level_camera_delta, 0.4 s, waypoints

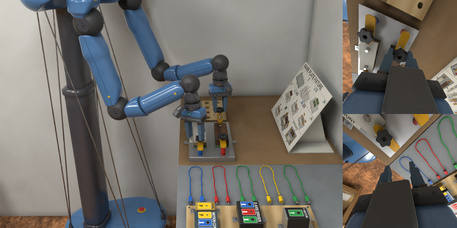R 70 832 1503, 8 100 -4, 81 -9 -57, 47. L 194 844 1772, 0 100 1, 99 -1 16, 35. Base. Camera 964, -1 44 90, 100 3 0

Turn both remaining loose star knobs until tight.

R508500527496437503500 L501504499499498500488 B500500500
